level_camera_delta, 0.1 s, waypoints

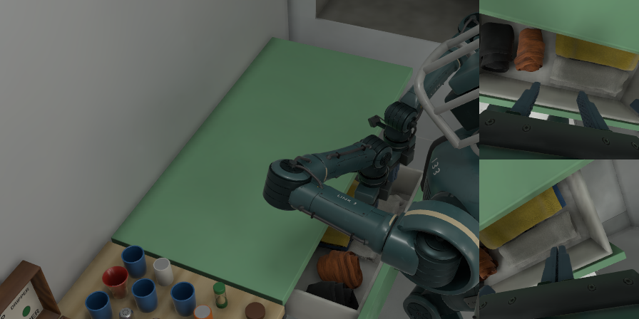R 281 1392 1381, -3 100 5, 68 -1 74, 1. L 202 1369 1235, -3 100 1, 46 0 89, 64. Base. Camera 2174, -6 68 73, 100 8 0

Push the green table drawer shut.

R499495485501518502499 L484480485499501500500 B500500500
